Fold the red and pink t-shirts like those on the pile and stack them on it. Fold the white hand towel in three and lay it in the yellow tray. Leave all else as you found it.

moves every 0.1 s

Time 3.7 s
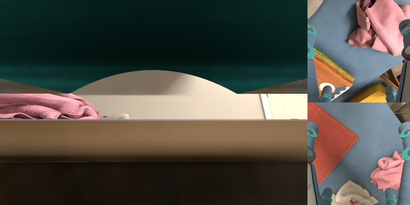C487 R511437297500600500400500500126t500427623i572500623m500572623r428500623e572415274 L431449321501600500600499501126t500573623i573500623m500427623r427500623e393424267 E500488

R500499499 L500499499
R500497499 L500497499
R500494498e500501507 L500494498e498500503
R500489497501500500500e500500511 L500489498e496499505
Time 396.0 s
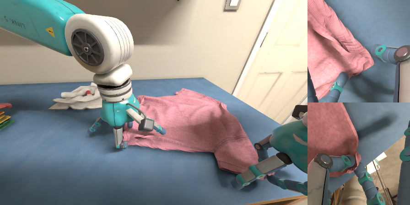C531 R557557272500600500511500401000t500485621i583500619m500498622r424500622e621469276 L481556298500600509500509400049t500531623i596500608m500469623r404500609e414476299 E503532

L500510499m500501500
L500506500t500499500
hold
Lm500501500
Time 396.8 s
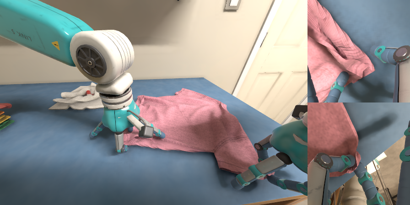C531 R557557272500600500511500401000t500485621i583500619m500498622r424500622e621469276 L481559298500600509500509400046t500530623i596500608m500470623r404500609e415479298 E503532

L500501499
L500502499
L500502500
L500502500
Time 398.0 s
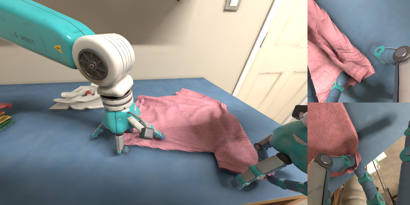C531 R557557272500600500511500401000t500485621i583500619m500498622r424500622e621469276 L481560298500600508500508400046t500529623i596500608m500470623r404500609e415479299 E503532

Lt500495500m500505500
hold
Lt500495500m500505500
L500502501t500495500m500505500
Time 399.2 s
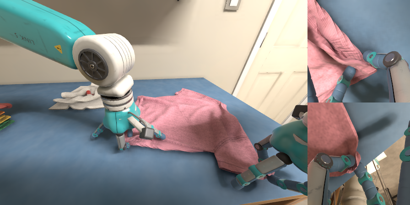C531 R557557272500600500511500401000t500485621i583500619m500498622r424500622e621469276 L481560298500600508500508400019t500517624i596500608m500485624r404500609e415479299 E503532

L499502500t500494499m500506499
Lt500494499m500506499
Lt500495500m500506500
Lt500495500m500501499
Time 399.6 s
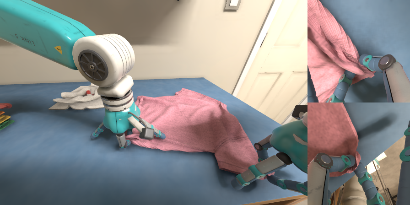C531 R557557272500600500511500401000t500485621i583500619m500498622r424500622e621469276 L481560298500600509500509400008t500510623i596500608m500489624r404500609e415480298 E503532

L499502498t500495500m500500499
Lt500495500
Lt500495500
Lt500495500m500501500
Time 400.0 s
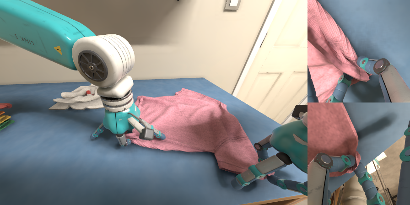C531 R557557272500600500511500401000t500485621i583500619m500498622r424500622e621469276 L481561298500600509500509400005t500505624i596500608m500486624r404500609e415480299 E503532

Lt500494500
Lt500496498m500505498
Lt500486490i498500502m500522488r502500502
Lt500477481i495500504m500534475r504500504
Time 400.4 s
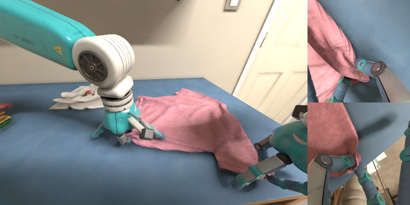C531 R557557272500600500511500401000t500485621i583500619m500498622r424500622e621469276 L481561298500600509500509400001t500501623i596500609m500488623r404500609e415480298 E503532

Lt500474478i493500505m500537469r507500505
Li494500505r506500505
L500502499i495500504r505500504
Li494500504r506500504
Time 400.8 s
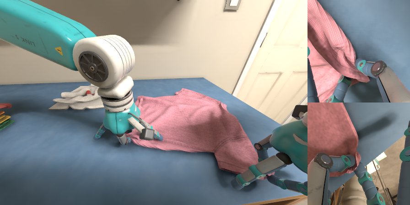C531 R557557272500600500511500401000t500485621i583500619m500498622r424500622e621469276 L481561298500600509500509400000t500501623i589500615m500488623r411500615e415480298 E503532

hold
Li495500503
Li494500503r505500503
Li494500503r506500503
Li495500503
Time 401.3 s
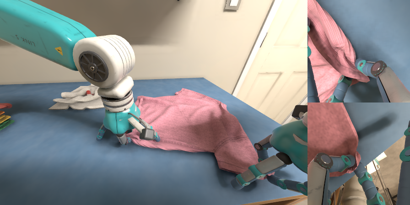C531 R557557272500600500511500401000t500485621i583500619m500498622r424500622e621469276 L481561298500600509500509400000t500501623i581500619m500488623r418500619e415480299 E503532

Li495500503r504500502
Lr504500502
Li498500501
hold
hold
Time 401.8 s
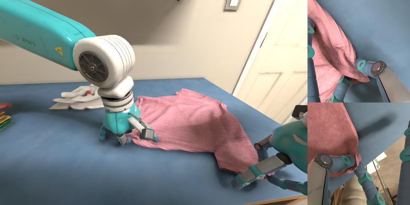C531 R557557272500600500511500401000t500485621i583500619m500498622r424500622e621469276 L481561298500600509500509400000t500501623i578500621m500488623r424500622e415480299 E503532

L499496498
L499491498
L499488497i499500500
L499488496499500500500
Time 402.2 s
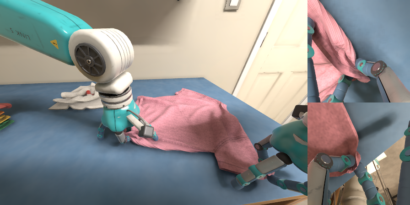C531 R557557272500600500511500401000t500485621i583500619m500498622r424500622e621469276 L481558298500600509500509400000t500501623i577500621m500488623r424500622e415478298 E503532

L498489495498499500500i499500500
L497491493498497500500i499500500
L496492490497496500500
L496492488497496500500
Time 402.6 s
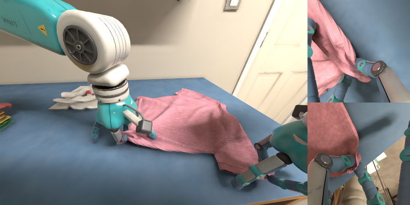C531 R557557272500600500511500401000t500485621i583500619m500498622r424500622e621469276 L480555295500600505503505400000t500501623i575500622m500488623r424500622e413476298 E503532

L495493485497496500500
L493494483497496500500
L492495481497496500500
L493496480497496500500
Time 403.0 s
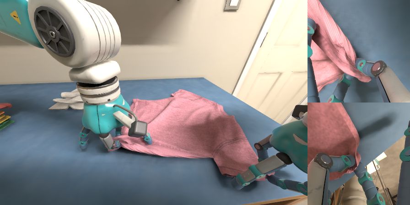C531 R557557272500600500511500401000t500485621i583500619m500498622r424500622e621469276 L477552288500600501509501400000t500501623i575500622m500488623r424500622e410476298 E503532

L496498487
hold
hold
hold
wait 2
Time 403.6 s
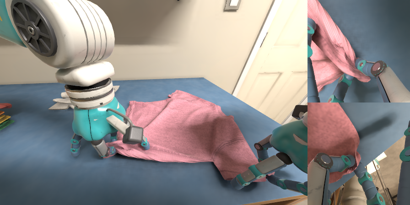C531 R557557272500600500511500401000t500485621i583500619m500498622r424500622e621469276 L476552285500600499511499401000t500501623i575500622m500488623r424500622e409476297 E503532

R500492501 L500497499
R499484502 L500496500
R499481504 L499495501
R499481505 L499495501
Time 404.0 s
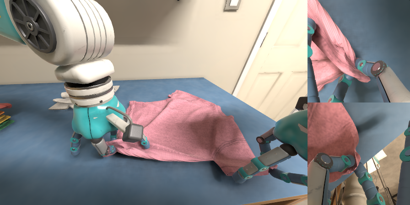C531 R557552273500600500511500401000t500485621i583500619m500498622r424500622e621465275 L476551285500600499512499401000t500501623i575500622m500488623r424500622e409475297 E503532

R498480506 L500495501
R498480507 L500496502
R498480510 L499496502
R497479512 L499495503
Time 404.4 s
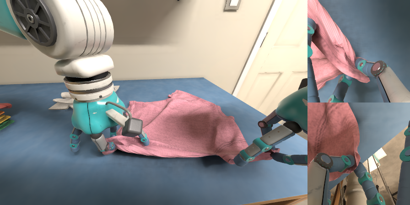C531 R556544277500600500511500401000t500485621i583500619m500498622r424500622e621459274 L476550286500600499511499401000t500501623i575500622m500488623r424500622e409474297 E503532

R497479514 L499495503
R496479516 L499496504
R496480518 L499497505
R495481521 L499497506
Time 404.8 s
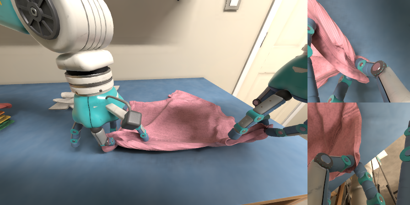C531 R555536284500600500511500401000t500485621i583500619m500498622r424500622e620453274 L475549288500600499511499401000t500501623i575500622m500488623r424500622e408473297 E503532

R495484524 L499497506
R494486525 L499498507
R494490526 L499499507
R494493528e489497508 L499500507
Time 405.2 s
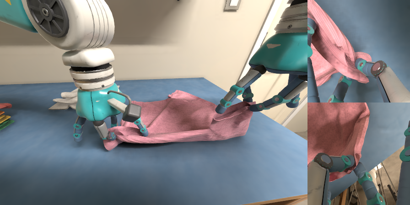C531 R552530295500600500511500401000t500485621i583500619m500498622r424500622e617451276 L475548291500600499511499401000t500501623i575500622m500488623r424500622e407473297 E503532

R494497528 L499500507
R494500528 L499501508
R494504527 L499502507
R494507526 L499503507
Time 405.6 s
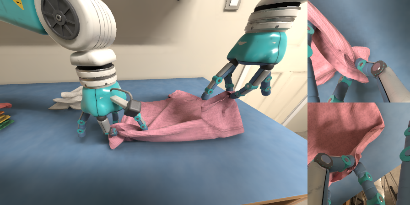C531 R549530307500600499511499401000t500485621i583500619m500498622r424500622e612452280 L474549295500600499511499401000t500501623i575500622m500488623r424500622e407473297 E503532

R494510524 L499503506
R495513522 L499503506
R496515520 L499503505
R496516517 L499504504
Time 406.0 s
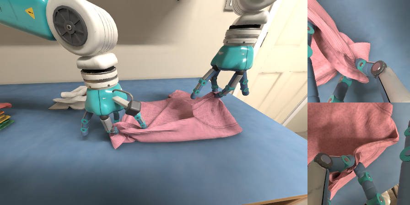C531 R547536317501600499511499401000t500485621i583500619m500498622r424500622e607458285 L474551297500600499511499401000t500501623i575500622m500488623r424500622e406474297 E503532

R497516515 L500504504
R497517512e489510507 L500503503
R498517510 L500503502
R498516509 L499503502
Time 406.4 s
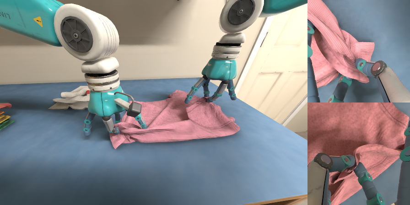C531 R546544323501600500511500401000t500485621i583500619m500498622r424500622e602462288 L474553299500600499511499401000t500501623i575500622m500488623r424500622e407475297 E503532

R498516507 L499503501
R498516506 L499503501
R499516504 L500503500
R500514503 L500502500
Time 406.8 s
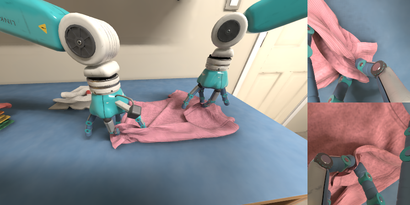C531 R545552326501600500511500401000t500485621i583500619m500498622r424500622e600468289 L473555300500600499511499401000t500501623i575500622m500488623r424500622e407476296 E503532

R500508501 L500501500
hold
hold
hold
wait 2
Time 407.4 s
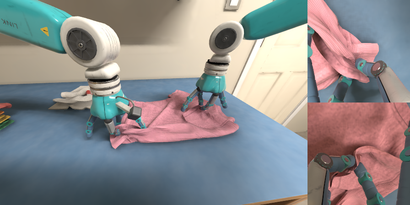C531 R545554327501600500511500401000t500485621i583500619m500498622r424500622e599470289 L473556300500600499511499401000t500501623i575500622m500488623r424500622e407477296 E503532

Rt500520487i503500498m500473473r498500499 Lt500479482i502500499m500533474r499500499
Rt500509495i504500497m500492490r490500495 Lt500496493i510500495m500516488r491500495
Rt500496501i509500494m500517500r488500494 Lt500517500i513500493m500494499r485500491
Rt500490503m500526502r486500491 Lt500521501i516500490m500484501r485500491
Rt500487503i508500494m500528502r490500493 Lt500525502i513500491m500480503r489500492
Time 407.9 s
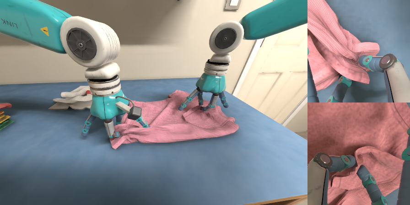C531 R545554327501600500511500401013t500482622i587500616m500508621r412500616e599469289 L473556300500600499511499401014t500514622i587500616m500486621r412500615e407477296 E503532

Rt500492502i505500496m500518502 Lt500515501m500486502r492500493
Rt500498500m500507501r495500496 Lt500506500i505500496m500495501
Ri503500497
Rr497500497 Lt500499500r499500499
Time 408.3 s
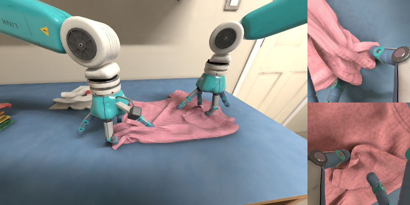C531 R545554327501600500511500401037t500475623i590500613m500525623r406500611e599469289 L473556300500600499511499401041t500528623i596500609m500473623r405500609e407477296 E503532

Ri504500497r497500497 Lr500500501
R499498500i503500497 L500498499
R499497501 L500496500r499500500
R500491502i503500497 L500491502
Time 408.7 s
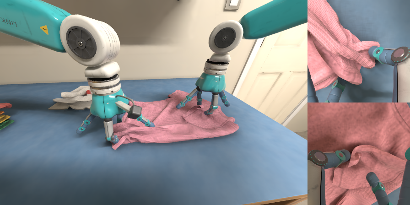C531 R545554327501600500511500401037t500475623i590500613m500525623r407500611e599469289 L473555300500600499511499401041t500527623i596500608m500473623r404500609e407476296 E503532

R500483502i503500498 L499483503
R500474503 L499474503
R499466503i504500497e501481498 L500466503e498490499
R499470503i504500496e501483499 L500471503e499480500
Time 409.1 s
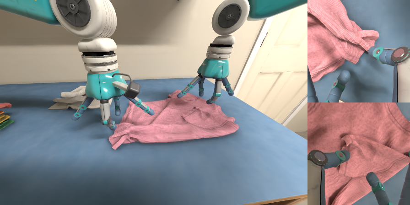C531 R545544329501600500511500401037t500475623i593500611m500525623r407500611e599464289 L473545302500600500511500401041t500527623i596500608m500473623r404500609e405472296 E503532

R499484501e500491499 L499485501
hold
Ri503500497
hold
